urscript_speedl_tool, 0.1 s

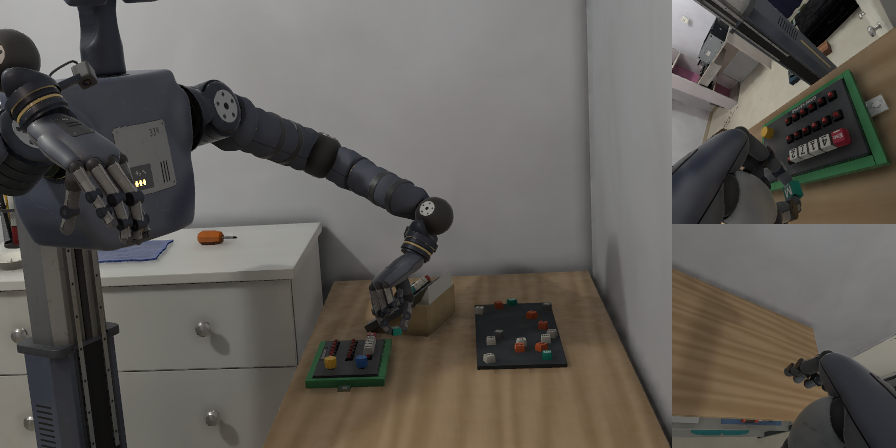R -286 233 1178, 0 100 0, 85 0 -52, 96, tips 15 -12 123, 21 106 124, 4 106 125, -13 107 122, -28 104 102. L 68 604 1893, 7 97 -25, 96 -1 27, 5, tips 15 -32 124, 16 -60 125, 6 -44 69, -10 -41 62, -21 -40 56. Base. Camera 675, -2 21 98, 100 7 0

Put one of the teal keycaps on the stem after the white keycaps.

speedl(in_tool([0.000, 0.000, 0.000, 0.00, 0.00, 0.00]), a=5) # right
rq_move(0) # right
set_thumb([0.000, 0.000, 0.000]) # right
set_index([0.000, 0.000, 0.000]) # right
set_middle([0.000, 0.000, 0.000]) # right
set_ring([0.000, 0.000, 0.000]) # right
set_little([0.000, 0.000, 0.000]) # right
speedl(in_tool([-0.060, -0.179, 0.037, 0.30, 0.01, 1.07]), a=5) # left
rq_move(255) # left
set_thumb([0.000, 0.000, 0.000]) # left
set_index([0.000, 0.000, 0.000]) # left
set_middle([0.000, 0.000, 0.000]) # left
set_ring([0.000, 0.000, 0.000]) # left
set_little([0.000, 0.000, 0.000]) # left
set_base([0.000, 0.000, 0.00])
